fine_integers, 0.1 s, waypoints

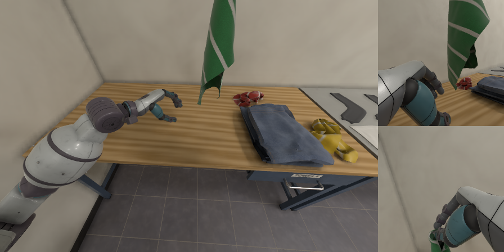R 719 -67 1439, 19 87 -45, 90 2 43, 0, tips 21 47 153, 32 63 155, 5 58 153. L 654 102 989, 29 -61 -73, -84 21 -51, 46, tips 21 -25 154, 30 -91 154, 6 -91 155. Base. Head 5 45. Camera 236 7 1326, 70 6 -71, 9 -100 0
71881,-6722,143947,-14144,-18864,-13193,0,2083,4670,15328,3200,6342,15473,463,5844,15329,65408,10227,98888,15725,-23573,10979,4567,2116,-2470,15373,2955,-9068,15442,559,-9087,15476,0,0,0,875,7854

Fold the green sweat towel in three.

71866,-6714,144211,-14168,-18882,-13108,60,2491,7774,14017,2853,4396,14527,654,5098,14913,65491,9821,99074,15601,-24423,11097,4577,2067,-2443,15336,2952,-9072,15439,564,-9047,15504,-28,2,0,877,7854
